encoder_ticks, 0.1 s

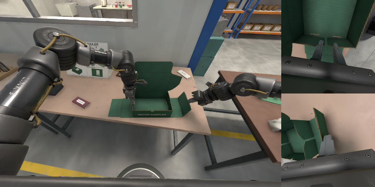R joints 93 60 -112 109 -39 -3 -39, 538 -311 78, 34 41 -85, -1 -90 -43, 0. L joints 101 6 -119 86 -60 17 -103, 535 59 84, -5 -7 -100, -100 9 5, 26. Torso joints 714. Base. Head 1 48. Camera 124 0 609, 67 1 -74, 2 -100 0
3103,2735,770,3292,1607,2011,1600,0,3202,2112,697,3027,1368,2242,872,26,714,0,0,2048,2059,2595

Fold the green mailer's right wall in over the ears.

3075,2728,741,3262,1687,2042,1572,0,3190,2109,689,3013,1374,2240,863,30,711,0,0,2048,2059,2595
